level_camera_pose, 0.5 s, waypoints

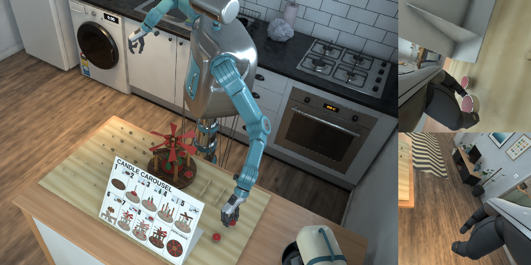R -266 1063 1678, 0 100 1, -98 1 -22, 10, tips 15 29 125, 15 65 125, 7 44 74. L 240 1308 781, 21 94 -26, 79 -1 61, 19, tips 15 -23 125, 15 -71 125, 7 -44 67. Base. Camera 2264, 5 70 71, 100 -8 0
R433766669500600501402501478010t500500500i500500500m500500500 L560827445521594474579499561019t500500500i500500500m500500500 B500500500

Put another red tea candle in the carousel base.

L542801453524594476571499570005t500492499i501508499m500500496
